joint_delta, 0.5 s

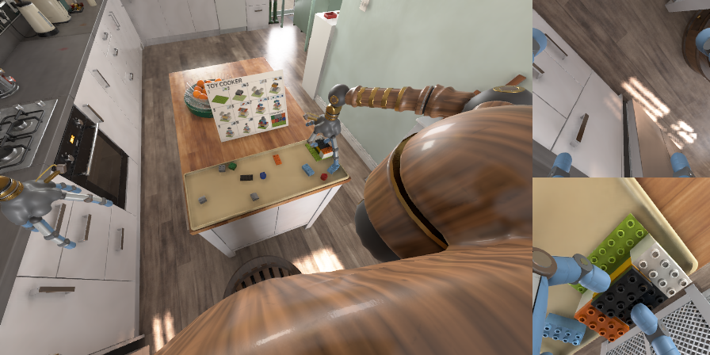R joints 81 89 -111 103 -96 69 -64, 567 -561 58, 0 0 -100, -4 -100 0, 39, tips 0 -29 163, 144 0 159, 0 29 163, -140 0 162. L joints 75 106 -112 110 98 -64 120, 579 503 163, 0 0 -100, 0 -100 0, 195, tips 0 110 179, 110 0 179, 0 -110 179, -110 0 179. Torso joints 439. Camera 98 -29 769, 48 -22 -85, -42 -91 0

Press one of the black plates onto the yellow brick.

R500503502502503502501501t500500500i501500498m500500500r495500496
